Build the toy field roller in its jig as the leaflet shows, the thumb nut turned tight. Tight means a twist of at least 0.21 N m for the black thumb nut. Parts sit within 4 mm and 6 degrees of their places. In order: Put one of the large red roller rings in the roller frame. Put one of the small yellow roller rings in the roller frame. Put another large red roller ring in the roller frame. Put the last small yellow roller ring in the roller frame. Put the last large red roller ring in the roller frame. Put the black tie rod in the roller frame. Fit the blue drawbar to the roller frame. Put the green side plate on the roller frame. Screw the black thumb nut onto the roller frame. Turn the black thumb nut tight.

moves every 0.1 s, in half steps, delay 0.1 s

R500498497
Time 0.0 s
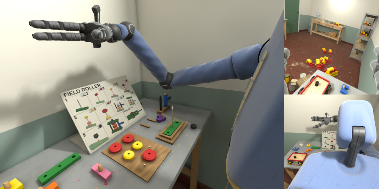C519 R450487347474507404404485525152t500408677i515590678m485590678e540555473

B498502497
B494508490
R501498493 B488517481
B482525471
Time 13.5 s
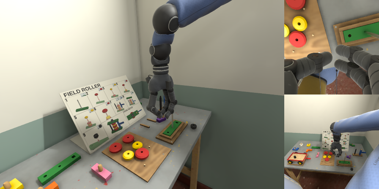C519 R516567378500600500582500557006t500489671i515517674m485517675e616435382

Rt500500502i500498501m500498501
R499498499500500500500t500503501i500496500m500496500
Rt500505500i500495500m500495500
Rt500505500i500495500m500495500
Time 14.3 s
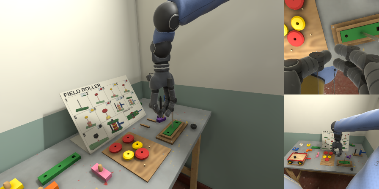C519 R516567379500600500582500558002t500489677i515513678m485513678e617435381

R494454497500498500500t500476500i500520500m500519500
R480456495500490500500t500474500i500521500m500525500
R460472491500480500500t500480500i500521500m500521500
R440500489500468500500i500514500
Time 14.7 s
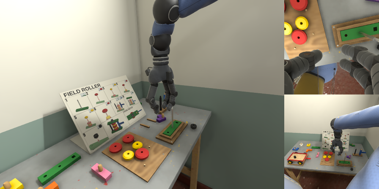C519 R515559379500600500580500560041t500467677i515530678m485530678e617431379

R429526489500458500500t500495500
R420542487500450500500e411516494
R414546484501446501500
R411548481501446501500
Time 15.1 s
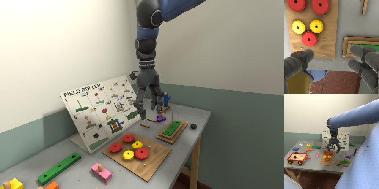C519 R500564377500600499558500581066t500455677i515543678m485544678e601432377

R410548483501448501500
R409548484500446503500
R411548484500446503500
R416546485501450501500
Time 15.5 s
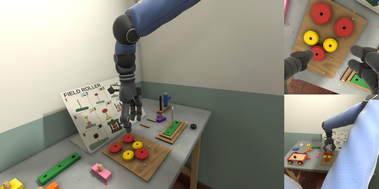C519 R481574374500600499521501598066t500455677i515544678m485544678e580437374

R421542485501454501500
R437534489500464503500
R457522491500474503500
R480510495
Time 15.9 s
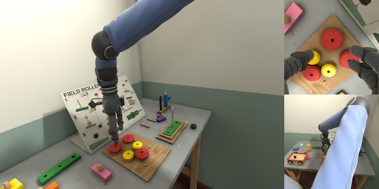C519 R464584372501600499488501599066t500455677i515544678m485544678e562443369

R496500499501496501500
R501496499
hold
R501502499
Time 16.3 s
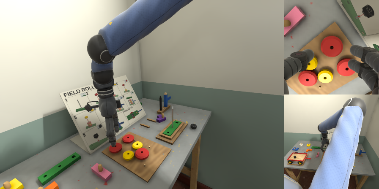C519 R462585371500600500482500598066t500455677i515544678m485544678e559444367

R501522499
R501544499501502501500
R501554499
R501550499
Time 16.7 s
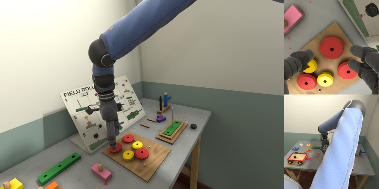C519 R462590371500600500482500598066t500455677i515544678m485544678e558447369

R501540499
R503530497
R500514497
hold
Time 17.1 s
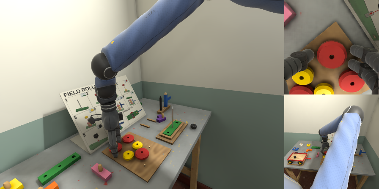C519 R462600371500600500483500598066t500455677i515543678m485543678e556453371

Rt500499500
hold
Rt500504500i500496500m500496500
Rt500505500i500495500m500495500
hold
Rt500505500i500495500m500495500
Rt500505500i500495500m500495500
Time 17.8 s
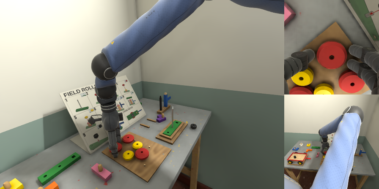C519 R462600371500600500482500598061t500457677i515541678m485541678e556453371

Rt500505500
Rt500505500i500495500m500495500
Rt500505500i500495500m500495500
Rt500505500i500495500
Rt500506500i500495500m500495500
Rt500501500i500501500m500495500
Ri500499500m500500501
Rt500509498i500494499m500495499
Rt500517496i500488498m500489498
Rt500523493i500484496m500485496
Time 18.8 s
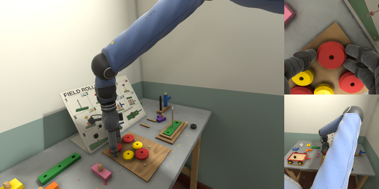C519 R462600371500600500482500598053t500460677i515535678m485535678e556453371

Rt500521494i500484496m500484496
Rt500521494i500483496
Rm500484496
hold
R503500497
R504478498
R507452501500502500500
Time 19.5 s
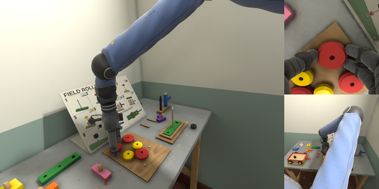C519 R462600371499600501482499598049t500463676i515534678m485535678e556453371

R519438506501506501500
R532444510501510501500
R549452518500516500500e552470512
R565454524499524499500e566470517
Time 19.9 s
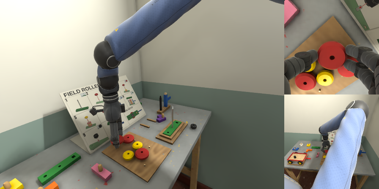C519 R466589373499600501487498599049t500463676i515534678m485535678e563445371

R576452529497528500500e582472523
R585450531499530499500
R588448534499530499500
R588448534499530499500
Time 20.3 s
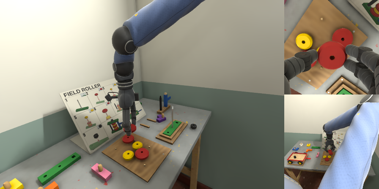C519 R482579379498600501506499600049t500463676i515534678m485535678e580438374

R588448534499532499500
R586450533499532499500
R582456532500532497500
R575460531500532497500
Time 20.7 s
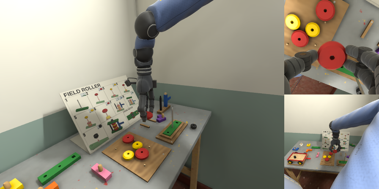C519 R501568387498600500530500595049t500463676i515534678m485535678e602432377

R574468529500528497500e571486500
R576476529499524499500e571490500
R572484528499522499500
R563492525500522497500
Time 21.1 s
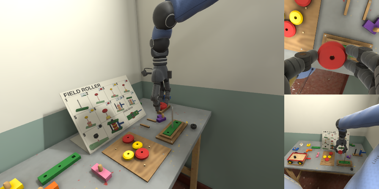C519 R518562394499600500549501587049t500463676i515534678m485535678e619429377

R552500520500518497500
R539504514500512500500
R522502506500506500500
R507498501
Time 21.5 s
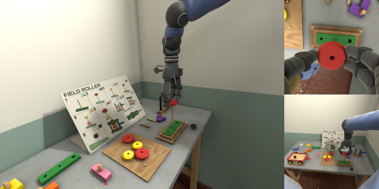C519 R530562399499600500560501580049t500463676i515534678m485535678e631430378

hold
R497498497501500499500
R499500499
R499506504
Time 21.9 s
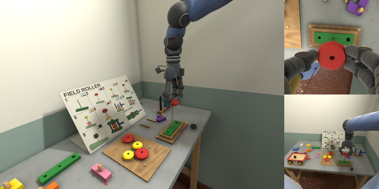C519 R531562399499600500561501579049t500463676i515534678m485535678e631430378

R499514507
R497516506
R497512500
R497506497
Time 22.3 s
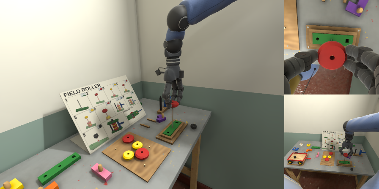C519 R532565400499600500561501579049t500463676i515534678m485535678e631432379

hold
hold
hold
R500524497
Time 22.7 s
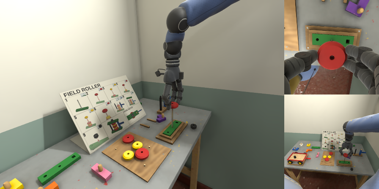C519 R531566400499600500561500579049t500463676i515534678m485535677e630432380

R500554497
R499580499e480546531
R499590499e477552534
R498588496e482554532
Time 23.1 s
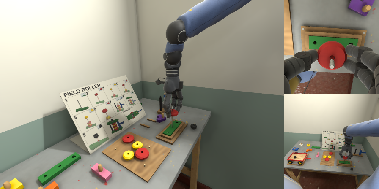C519 R531579401500600500561500579049t500463676i515534678m485535677e628438384

R498576496
R500554497
R500534497
R500516497
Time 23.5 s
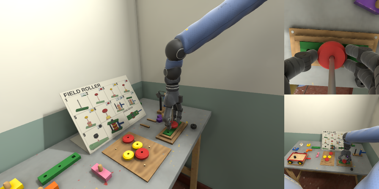C519 R531594400499600500561500579049t500463676i515534678m485535677e624448389

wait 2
R499500499t500511498i500492499m500492499
R499498499t500499500i500499500m500499500
Rt500499500i500501500m500502500
R499494499t500498500i500503500m500503500
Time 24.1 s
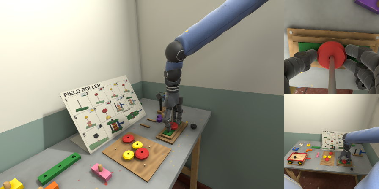C519 R531595400499600500561500579051t500461676i515534678m485535678e624449390

R499472499t500498500i500504500m500504500
R499442499
R498414496i500503500
R498400496m500502500e520442467
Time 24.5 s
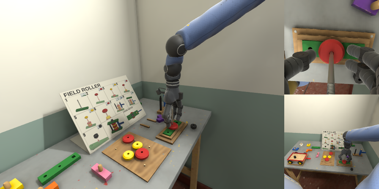C519 R531587400499600500561500579057t500459676i515538678m485538677e626446388

R498396496e517442464
R496404496499504499500e513452468
R488428492499522499500
R480450487499540499500i500501500
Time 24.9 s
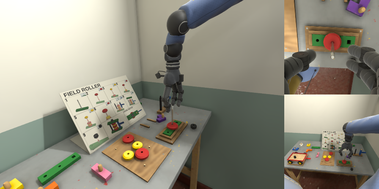C519 R531566400499600500564500577058t500459676i515539678m485540677e630433381

R475472483499558499500
R475484480499572499500
R472494477499576499500e481518512
R471496476501576499500
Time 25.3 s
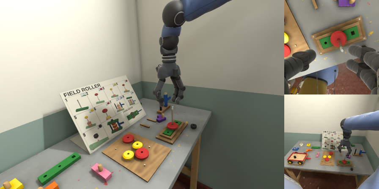C519 R526561396499600500592501540059t500459676i515540678m485540677e629433381

R471498476501576499500
R472498477500576500500
R475500480500574500500
R476500481500574500500e481520512
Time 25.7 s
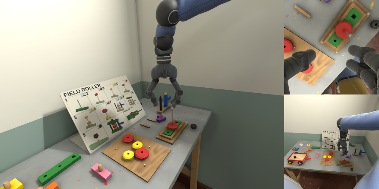C519 R520561392500600500599500484059t500459676i515540678m485540677e624437383

R471504476499570499500
R462506471500568500500
R462512471500564500500
R466516475500564500500
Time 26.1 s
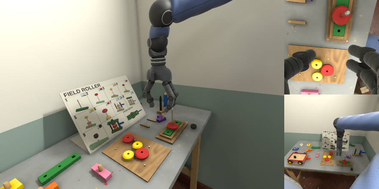C519 R513562387500600500577500436059t500459676i515540678m485540677e619442386

R472516477500568500500e471530514
R476514478500572500500e475528512
R475512480500576500500e472504498
R474516479500576500500e467498494
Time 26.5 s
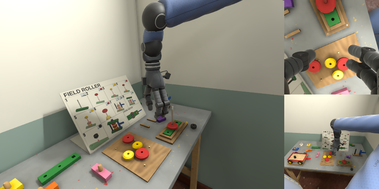C519 R508566383500600500535500406059t500459676i515540678m485540677e613448389

R471516476500576500500e469516504
R471516476500576500500e474534514
R471518476500576500500e472540515
R471518476500576500500e468518503
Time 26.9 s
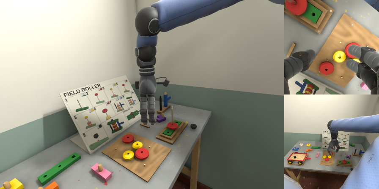C519 R502570378500600500478500403059t500459676i515540678m485540677e606450389

R471516476500576500500e466500493
R469514475500576500500e467510497
R469516475500576500500e471532508
R471518476500576500500e472540513
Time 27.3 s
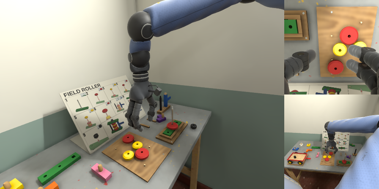C519 R495574373500600499428500430059t500459676i515540678m485540677e598452389

R469518477500576500500e467512497
R471518476500574500500e469502493
R469516475500574500500e467518500
R471516476500576500500e471538508
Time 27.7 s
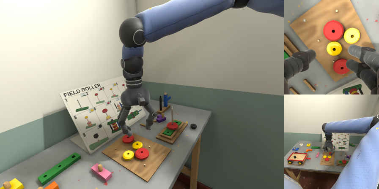C519 R489578369500600499402500480059t500459676i515540678m485540677e591456388

R472518477500576500500e469526501
R471518476500576500500e466504490
R469516475500576500500e466512493
R469516475500574500500e469532501
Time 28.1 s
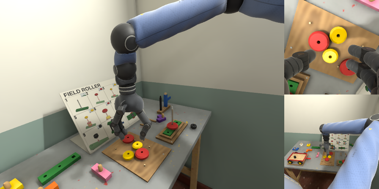C519 R483582364500600499407500537059t500459676i515540678m485540677e584460388

R474516479500568500500e475540507
R478512483501558501500e478534504
R487508488501534501500
R495500493500512500500
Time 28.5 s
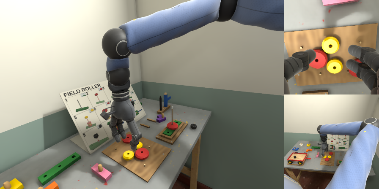C519 R477586360500600499434500575059t500459676i515540678m485540677e577466388

R500496497
hold
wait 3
R500500500
hold
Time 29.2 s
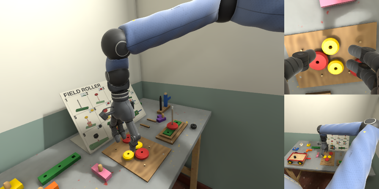C519 R477585360500600499436501577059t500459676i515540678m485540677e577467388

hold
hold
R501520493t500502500i500499500m500499500
R502544491503500500500t500505499i500496500m500497500
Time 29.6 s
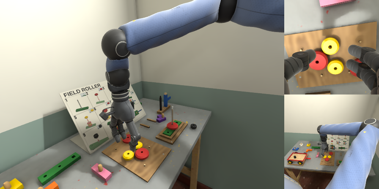C519 R477586360500600499436500576059t500459676i515540678m485540677e577467388

R501552493t500502500i500499500m500499500
R500546494t500505499i500496500m500496500
R500538494t500498501i500500501m500500501e489524503
R500530497
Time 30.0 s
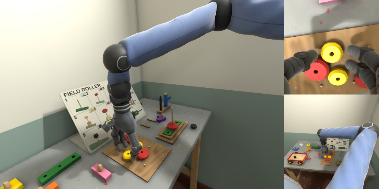C519 R478597359500600500436500577052t500463676i515537678m485537677e575474390

R500516497i500501500
Rt500499500
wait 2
Rt500505500i500495500m500495500
hold
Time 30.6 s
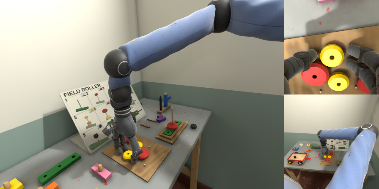C519 R478600359500600501436499577054t500461676i515538678m485538678e574476390

hold
Rt500505500i500495500m500495500
Rt500505500i500495500m500495500
Rt500505500m500495500
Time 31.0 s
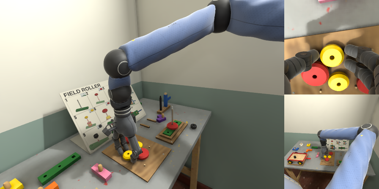C519 R478600359500600500436500576047t500465677i515533678m485536678e574476390

Rt500505500i500495500m500495500
Rt500505500i500499500m500495500
Rt500501500i500501500m500495500
Ri500501500m500495500
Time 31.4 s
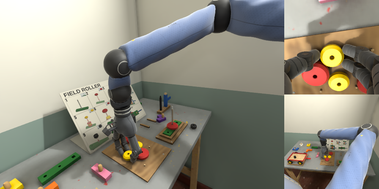C519 R478600359500600500436500576040t500467677i515529678m485531678e574476390

Rt500508498i500494499m500495499
Rt500517495i500488497m500490497
Rt500523492i500483495m500485495
Rt500521493
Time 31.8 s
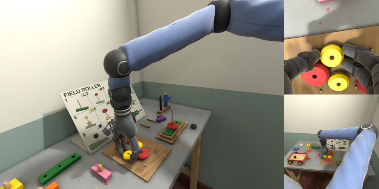C519 R478600359500600500436500576038t500469677i515528678m485529678e574476390

R501486499m500484495
R504460501
R509442505500490500500
R516448509500468500500e524456495
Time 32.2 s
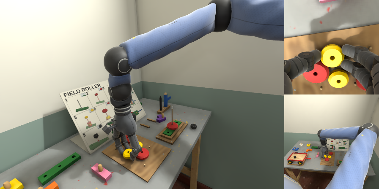C519 R478596359500600500436500576036t500470676i515528678m485529678e575474390

R519462512500448500500e525454493
R519472515500434500500
R521476516501426499500
R524476519500424500500e527464495
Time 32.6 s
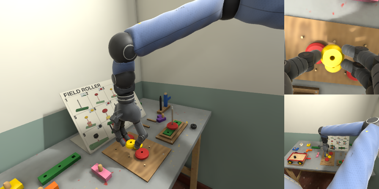C519 R482588362499600500413499549036t500470676i515528678m485529678e581464389

R528476520500424500500e531460493
R529476521500422500500e534460493
R528476520499422499500e528462490
R528476520499424499500e528462490
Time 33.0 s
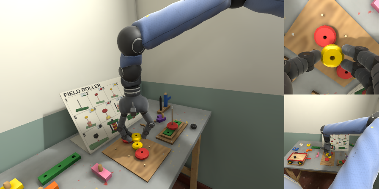C519 R488583366499600500400499493036t500470676i515528678m485529678e587455387

R528478520501424499500e526462489
R528476520500424500500e526462486
R528476520500422500500
R528476520500422500500
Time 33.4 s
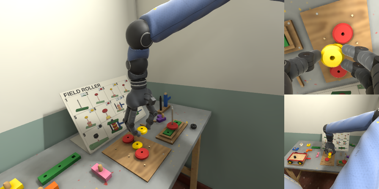C519 R494578371500600500420499440036t500470676i515528678m485529678e594446384

R528478520501424499500e522464485
R526476521501424499500e520460481
R526476521500424500500e522462479
R528476520500422500500
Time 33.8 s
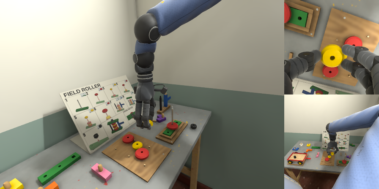C519 R501574376500600500467500406036t500470676i515528678m485529678e599437380

R526476519500422500500
R526478519501424499500e516466479
R522478517501424499500e512464475
R521480516500422500500e512468475
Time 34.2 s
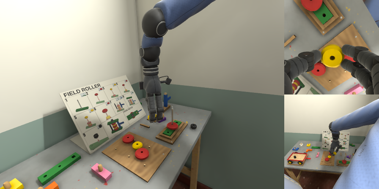C519 R507569381500600500524500403036t500470676i515528678m485529678e604429375

R523480516500424500500e515470478
R529476521500426500500e519468476
R532474524500428500500e520468475
R535474527500426500500
